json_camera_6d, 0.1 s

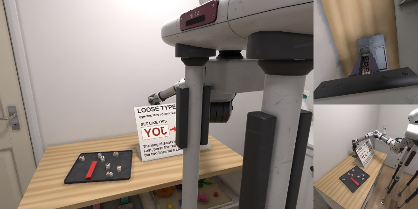R 32 172 1381, 22 92 31, 32 23 -92, 18. Base. Camera 1358, -3 -97 -25
{"arm": {"position": [0.032, 0.172, 1.381], "rotation": [0.919, -0.307, 0.247, 0.324, 0.231, -0.918], "gripper": 0.018}, "base": [0.000, 0.000, 0.000]}

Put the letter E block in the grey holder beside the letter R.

{"arm": {"position": [0.032, 0.175, 1.382], "rotation": [0.919, -0.307, 0.247, 0.323, 0.231, -0.918], "gripper": 0.000}, "base": [0.000, 0.000, 0.000]}
